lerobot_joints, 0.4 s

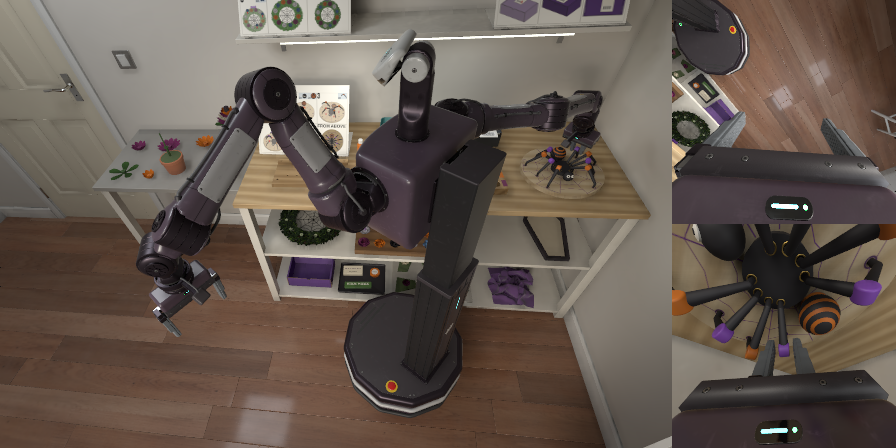R joints 93 135 -115 43 -48 9 104, -194 -845 80, -6 -42 -90, 99 -14 0, 25. L joints 156 8 94 112 40 51 127, 191 587 320, 0 0 -100, 0 100 0, 110. Torso joints 730. Base. Camera -348 648 1031, 49 -46 -74, -74 -67 -7
{"right_j1.pos": 93.2, "right_j2.pos": 134.6, "right_j3.pos": -114.6, "right_j4.pos": 42.5, "right_j5.pos": -47.6, "right_j6.pos": 9.5, "right_j7.pos": 104.2, "right_grip.pos": 23, "left_j1.pos": 155.6, "left_j2.pos": 8.0, "left_j3.pos": 93.7, "left_j4.pos": 112.4, "left_j5.pos": 39.8, "left_j6.pos": 51.0, "left_j7.pos": 126.9, "left_grip.pos": 100, "t1.pos": 730.1, "forward.pos": 0.0, "left.pos": 0.0, "turn_left.pos": 0.0}

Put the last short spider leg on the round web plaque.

{"right_j1.pos": 91.5, "right_j2.pos": 134.9, "right_j3.pos": -112.9, "right_j4.pos": 43.5, "right_j5.pos": -48.5, "right_j6.pos": 9.5, "right_j7.pos": 104.5, "right_grip.pos": 23, "left_j1.pos": 155.6, "left_j2.pos": 8.0, "left_j3.pos": 93.7, "left_j4.pos": 112.4, "left_j5.pos": 39.8, "left_j6.pos": 51.0, "left_j7.pos": 126.9, "left_grip.pos": 100, "t1.pos": 730.2, "forward.pos": 0.1, "left.pos": 0.1, "turn_left.pos": 0.0}
